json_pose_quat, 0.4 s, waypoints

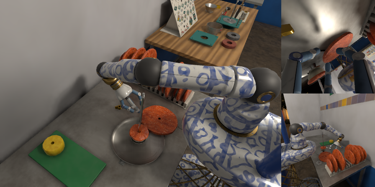R 464 33 55, -69 -11 -72, -66 -33 68, 50, tips 0 -33 146, 29 17 147, -28 16 147. Base. Camera 173 558 767, 33 -62 -71, -85 -53 7
{"arm": {"position": [0.464, 0.033, 0.055], "rotation": [0.257, 0.767, -0.521, -0.272], "gripper": 0.050, "thumb": [0.000, -0.033, 0.146], "index": [0.029, 0.017, 0.147], "middle": [-0.028, 0.016, 0.147]}, "base": [0.000, 0.000, 0.000]}

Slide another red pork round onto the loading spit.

{"arm": {"position": [0.460, 0.032, 0.051], "rotation": [0.267, 0.758, -0.532, -0.267], "index": [0.028, 0.016, 0.146], "middle": [-0.028, 0.016, 0.146]}}
